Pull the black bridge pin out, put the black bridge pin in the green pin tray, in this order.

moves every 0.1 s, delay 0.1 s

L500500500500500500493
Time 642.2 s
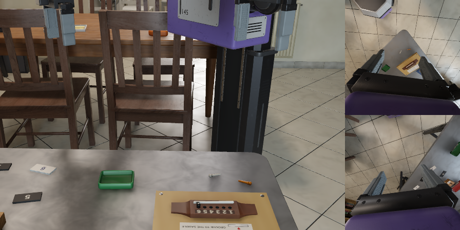C524 R431553473500600500560500420094e448497556 L544544428500600500560500420094e546456505

L497503495500498500500
L492507487500494500481
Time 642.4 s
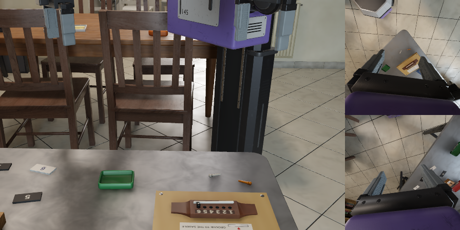C524 R431553473500600500560500420094e448497556 L544544428500600500560500420087e547456505

L485514476500490500500
L479520466500486500485
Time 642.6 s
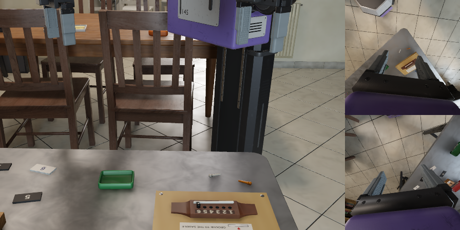C524 R432553474500600500560500420094e448497556 L543545425500600500564500423074e545457503

L475525460500484500500
L474528458500482500486
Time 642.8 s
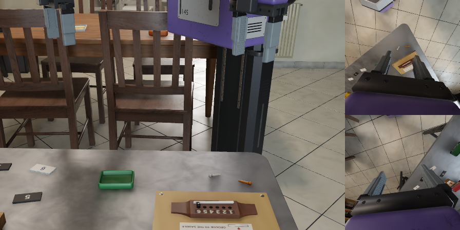C524 R431553473500600500560500420094e448497556 L538549418501600501571500430059e542458496

L474530458499481500500e476525456
L474532458499481501485e477529458
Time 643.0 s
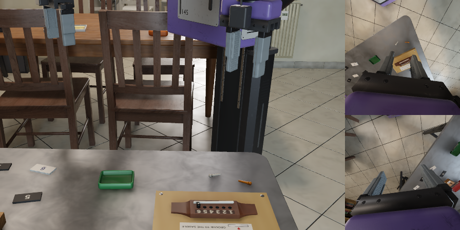C524 R431553473500600500560500420094e448497556 L534555410501600501579500439045e538462487

L474534458499481501500
L475536459499481501488
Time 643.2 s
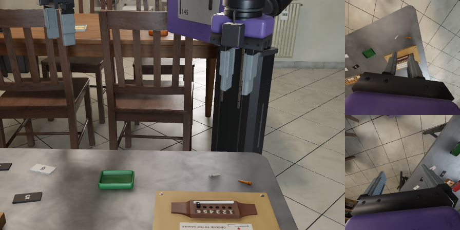C524 R431553473500600500560500420094e448497556 L528563400501600501588500452030e532471474

L476537460499481500500
L477539462499481500500
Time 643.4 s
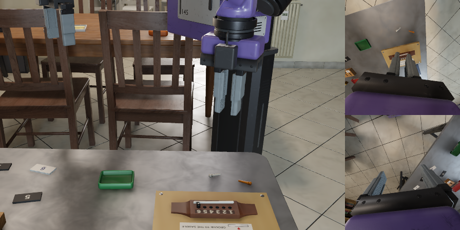C524 R431553473500600500560500420094e448497556 L523570392501600501593500463018e530478467

L477541464499481501500
L479543466499481501500
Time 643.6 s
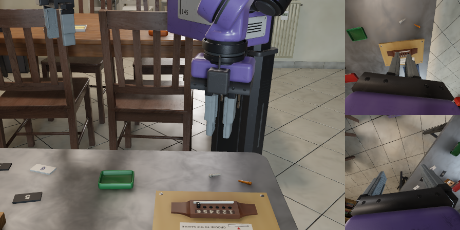C524 R431553473500600500560500420094e448497556 L520576387501600501596500472018e529482463

L481543470499482501500
L485541475498484500500
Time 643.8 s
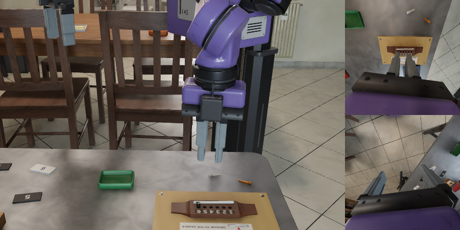C524 R431553473500600500560500420094e448497556 L515586379500600501599500487018e528495453

L489535482498487500500
L492527489499490501500
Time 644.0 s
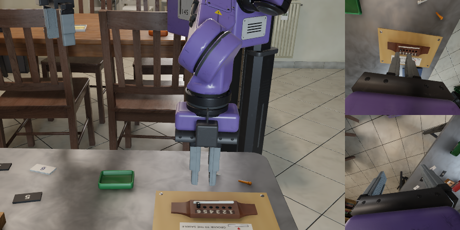C524 R431553473500600500560500420094e448497556 L513594375501600501600499496018e527503450

L496517494499494501500
L498507497499497501500
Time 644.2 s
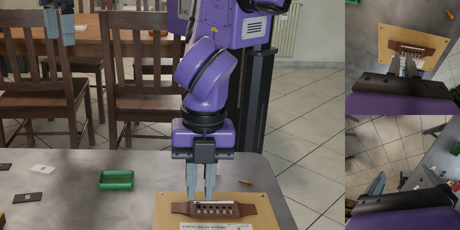C524 R431553473500600500560500420094e448497556 L512597374500600501600500501018e528505449

hold
hold
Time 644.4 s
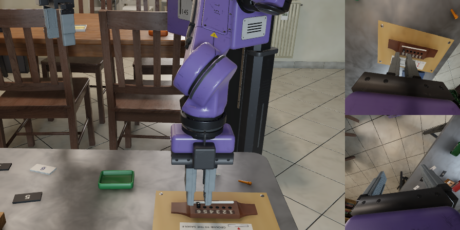C524 R431553473500600500560500420094e448497556 L512598373500600500600500502018e528507448

hold
L501505502e496503502
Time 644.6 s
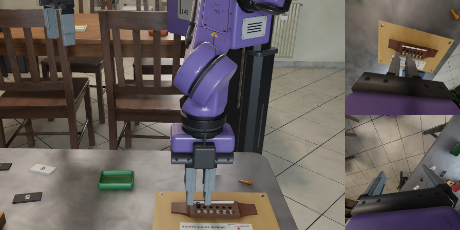C524 R431553473500600500560500420094e448497556 L512598373500600500600500502018e528507448

L502509503
L503512503
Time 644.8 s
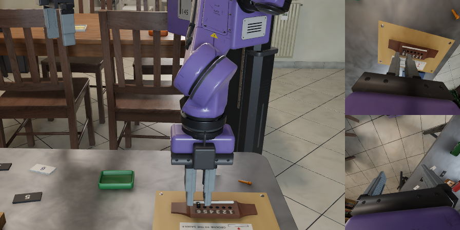C524 R431553473500600500560500420094e448497556 L512600374500600500600500502018e527508448

L501511502
L501509501
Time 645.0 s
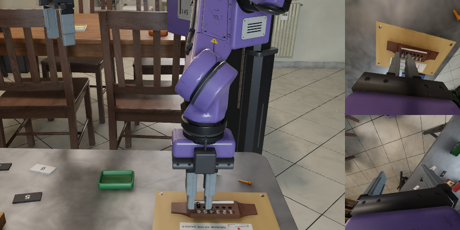C524 R431553473500600500560500420094e448497556 L513602374500600500600500502018e527509448

L500506500
L500503500
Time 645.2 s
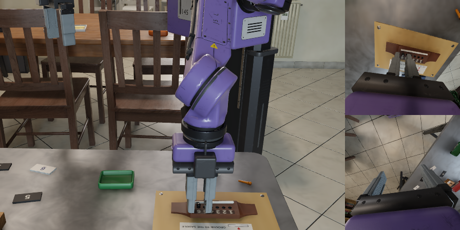C524 R431553473500600500560500420094e448497556 L513603374500600500600500502018e527510448

hold
hold
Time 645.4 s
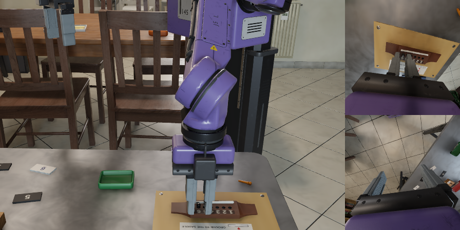C524 R431553473500600500560500420094e448497556 L513604374500600500600500502018e527510448

L500499500500500500482
hold
hold
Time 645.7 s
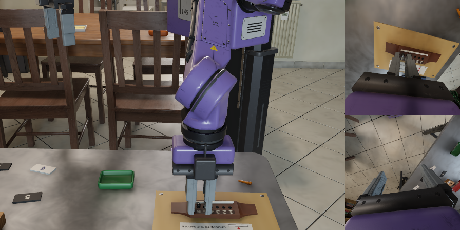C524 R431553473500600500560500420094e448497556 L513604374500600500600500502006e527510448

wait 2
L500497500
L500494500
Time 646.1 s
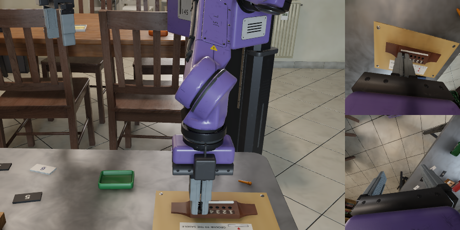C524 R431553473500600500560500420094e448497556 L513604374500600500600500502006e527510448

L500489500
L500485500
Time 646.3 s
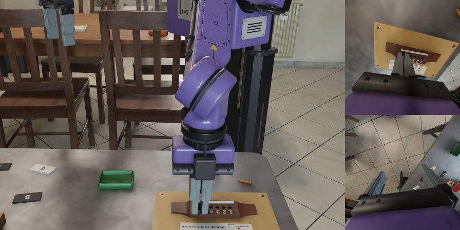C524 R431553473500600500560500420094e448497556 L513603374500600500600500502006e527510448

L500481501
L500482501
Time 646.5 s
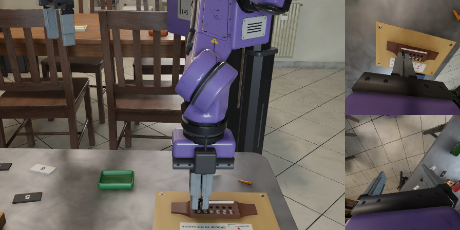C524 R431553473500600500560500420094e448497556 L513600374500600500600500502006e527508448

L500484500
L500487500
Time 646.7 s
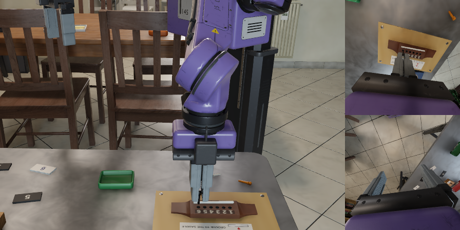C524 R431553473500600500560500420094e448497556 L513596374500600500600500502006e527505449

hold
L500497501
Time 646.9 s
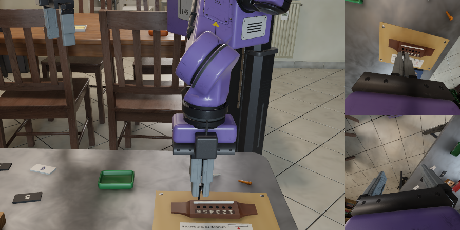C524 R431553473500600500560500420094e448497556 L513594374500600500600500502006e527504450

hold
hold
L492497506498500500500
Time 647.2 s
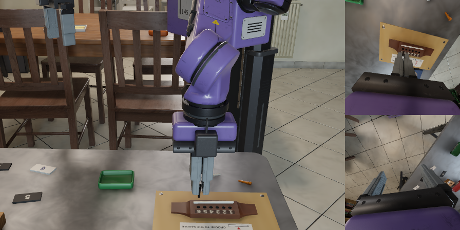C524 R431553473500600500560500420094e448497556 L513594374500600500600500502006e527503450

L481495513496500500500
L469492521493500500500
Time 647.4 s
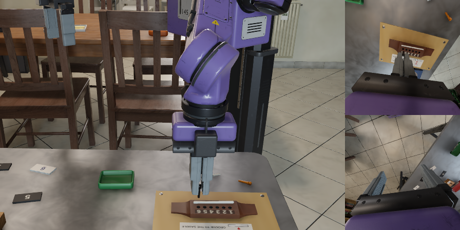C524 R432553473500600500560500420094e448497556 L511593376500600498600500502006e525501452

L461493527491500499500e471488537
L455494531490500499500e469491543
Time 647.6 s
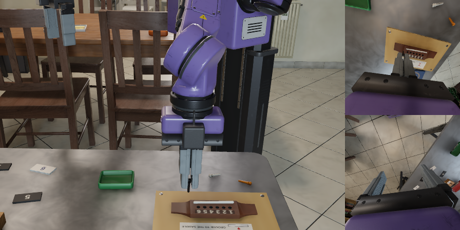C524 R431553473500600500560500420094e448497556 L504592380500600494600500502006e520499459

L453497533490500500500e470496545
L452501533490500500500e474500543
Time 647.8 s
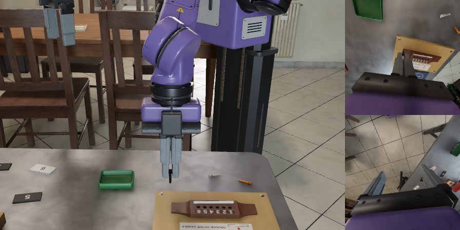C524 R431553473500600500560500420094e448497556 L496591386501599487600500502006e514498467

L453506532490500500500e480501537
L458514529490500500500e486503526
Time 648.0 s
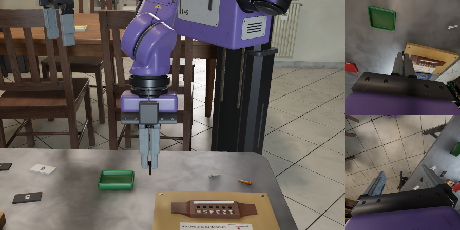C524 R431553473500600500560500420094e448497556 L489591390501598482600500502006e511498472

L465521524491500500500e489507519
L476524517493500500500e492510511
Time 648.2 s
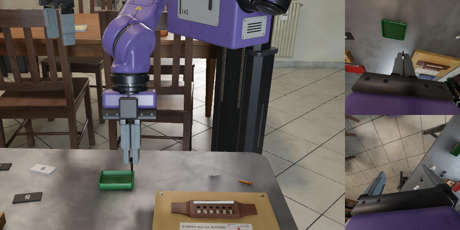C524 R431553474500600500560500420094e448497556 L478594397501596473600500502006e507499479

L485523511494500500500e494510506
L493518505496500501500e497507503
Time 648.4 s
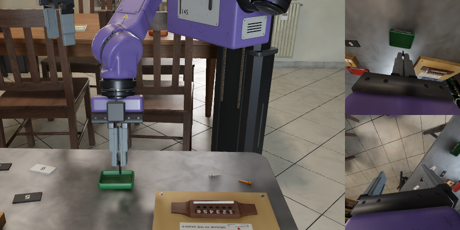C524 R431553473500600500560500420094e448497556 L475598400501595470600499502006e506500480

L497513502497500501500e498505500
L499507501
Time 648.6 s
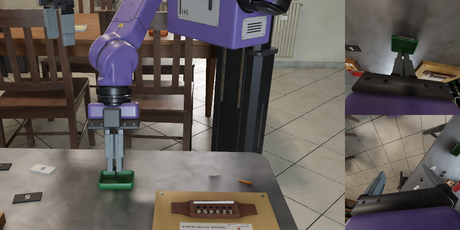C524 R431553473500600500560500420094e448497556 L473602401501594467600500502006e505503480

hold
hold
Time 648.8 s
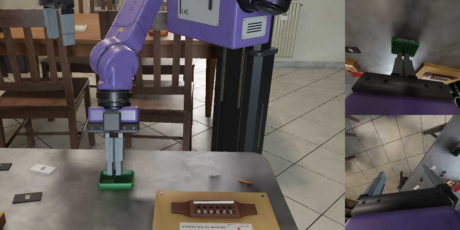C524 R431553473500600500560500420094e448497556 L473604401501594466600500502006e505503480

hold
L500499500500500500516
hold
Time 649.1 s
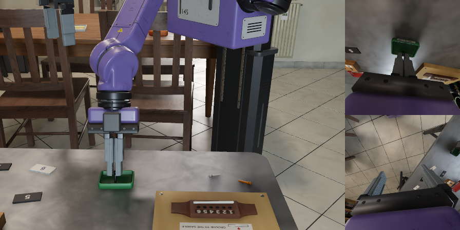C524 R431553473500600500560500420094e448497556 L473604401501594466600500502006e505503480

hold
hold
